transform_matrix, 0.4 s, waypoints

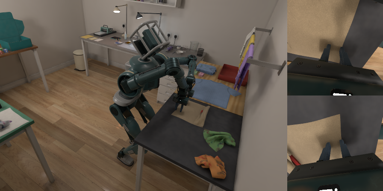R 343 38 773, 1 0 -100, -100 1 -1, 30. L 344 173 773, 0 0 -100, -100 0 0, 30. Base. Camera 576 -1011 1592, -39 73 -57, 86 50 6
right matrix: -0.006 -1.000 0.006 0.343 -1.000 0.006 0.000 0.038 0.000 -0.006 -1.000 0.773; gripper: 0.030
left matrix: -0.004 -1.000 -0.001 0.344 -1.000 0.004 0.003 0.173 -0.003 0.001 -1.000 0.773; gripper: 0.030
base: 0.000 0.000 0.000

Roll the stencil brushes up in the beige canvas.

right matrix: -0.005 -1.000 0.008 0.343 -1.000 0.005 0.000 0.039 0.000 -0.008 -1.000 0.771; gripper: 0.015
left matrix: -0.004 -1.000 -0.002 0.346 -1.000 0.004 0.003 0.174 -0.003 0.002 -1.000 0.771; gripper: 0.026
